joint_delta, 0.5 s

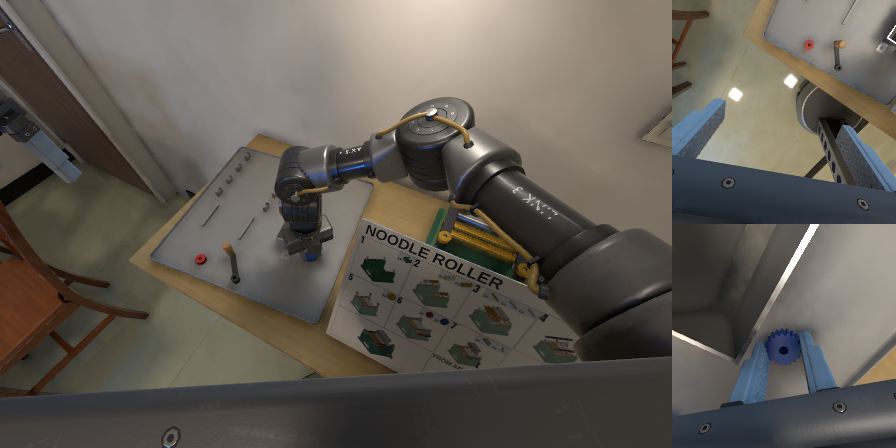R joints 80 -10 -114 73 -66 -3 154, 472 43 18, 0 0 -100, 36 -93 0, 30. L joints 150 51 -135 118 -80 33 136, 421 400 396, 0 0 -100, -17 -98 0, 110. Torso joints 809. Base. Head -3 56. Camera 121 -4 673, 56 -3 -83, -5 -100 0

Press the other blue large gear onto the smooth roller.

R514507514521487503511470 L500500500501500500501500
